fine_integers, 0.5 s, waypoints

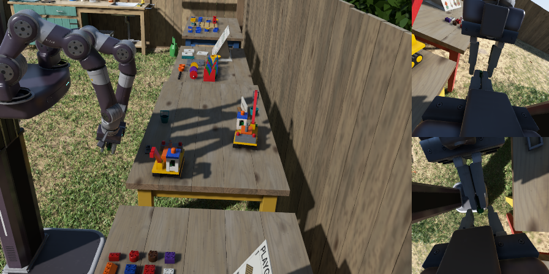R 333 -47 906, -22 34 -91, 98 7 -21, 34. L 333 -15 913, 0 -94 -35, -98 -8 20, 6. Base. Camera 731 -1386 1677, 1 89 -46, 100 1 4
33279,-4700,90584,-18974,-19656,-1299,3405,33289,-1462,91299,15865,-12745,8930,622,0,0,0

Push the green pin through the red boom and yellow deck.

33226,-4647,90440,-18981,-19658,-1317,5,33293,-1460,91298,15866,-12746,8927,0,4,-4,2
